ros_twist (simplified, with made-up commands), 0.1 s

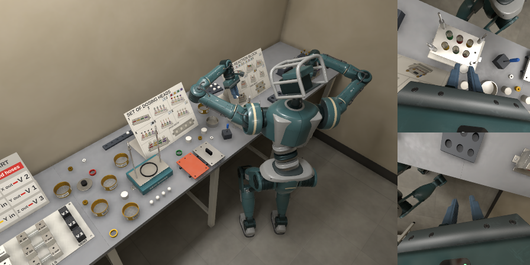R 400 -238 1005, 0 0 -100, 91 -42 0, 27. L 338 231 995, -33 -33 -89, -71 70 0, 19. Base. Camera -1059 616 2094, 70 -7 -71, -10 -99 0

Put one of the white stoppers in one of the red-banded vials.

right_twist: {linear: {x: 0.000, y: 0.000, z: 0.000}, angular: {x: 0.00, y: 0.00, z: 0.00}}
right_gripper: {position: 0.027}
left_twist: {linear: {x: -0.100, y: -0.071, z: -0.087}, angular: {x: 0.00, y: 0.05, z: -0.72}}
left_gripper: {position: 0.011}
cmd_vel: {linear: {x: 0.000, y: 0.000}, angular: {z: 0.00}}
